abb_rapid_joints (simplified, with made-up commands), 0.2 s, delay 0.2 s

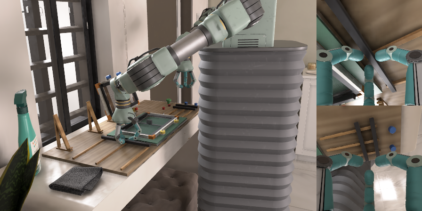R joints 89 75 -124 134 -138 77 10, 294 -350 137, 0 0 -100, -84 -55 0, 24, tips 0 -20 133, 17 10 133, -17 10 132. L joints 59 29 -89 86 89 -89 -18, 483 147 21, 0 0 -100, 25 97 0, 25, tips 0 20 133, 18 -10 133, -17 -11 133. Torso joints 495. Base. Camera 114 1224 504, 20 -94 -28, -98 -20 -3
T_ROB_R: MoveAbsJ [89.5,74.5,-124.4,133.6,-137.6,77.4,9.9], v10, fine, tool0;
T_ROB_R: g_MoveTo 23.8;
T_ROB_R: Set_thumb [0.0,-20.4,132.8];
T_ROB_R: Set_index [17.4,9.9,132.6];
T_ROB_R: Set_middle [-16.7,9.6,132.3];
T_ROB_L: MoveAbsJ [58.7,28.7,-89.0,85.9,89.0,-88.6,-17.5], v10, fine, tool0;
T_ROB_L: g_MoveTo 24.5;
T_ROB_L: Set_thumb [0.0,20.2,132.5];
T_ROB_L: Set_index [17.6,-9.9,133.0];
T_ROB_L: Set_middle [-17.4,-10.6,132.9];
Set_torso [495.0];
Set_base [0.0,0.0,0.0];

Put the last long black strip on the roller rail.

T_ROB_R: g_MoveTo 23.6;
T_ROB_R: Set_thumb [0.0,-20.3,132.9];
T_ROB_R: Set_index [17.6,10.1,132.7];
T_ROB_R: Set_middle [-16.8,9.3,132.4];
T_ROB_L: g_MoveTo 12.2;
T_ROB_L: Set_thumb [0.0,14.1,132.6];
T_ROB_L: Set_index [12.6,-6.9,133.0];
T_ROB_L: Set_middle [-11.7,-7.1,132.9];
